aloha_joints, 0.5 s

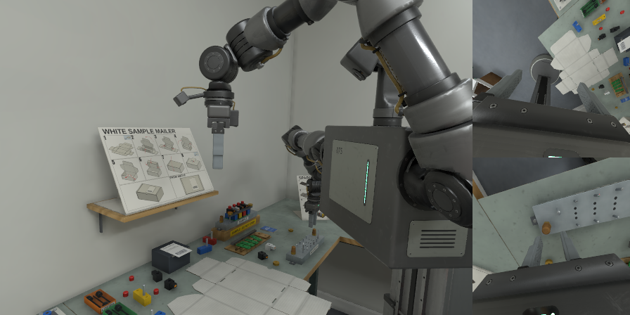R joints -37 98 -94 87 42 8 138, -63 -727 93, 0 -1 -100, 66 76 -1, 36. L joints 155 -6 -135 96 -26 59 -159, 457 9 522, 0 0 -100, 0 -100 0, 110. Torso joints 838. Camera 467 640 605, -8 -99 -12, -100 8 3
[2.701, -0.111, -2.361, 1.673, -0.461, 1.028, -2.784, 1.00, -0.649, 1.716, -1.646, 1.527, 0.735, 0.138, 2.404, 0.33, 0.838]

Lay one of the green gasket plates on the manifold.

[2.701, -0.110, -2.360, 1.674, -0.461, 1.027, -2.783, 1.00, -0.555, 1.843, -1.277, 1.622, 0.278, 0.177, 2.549, 0.33, 0.838]
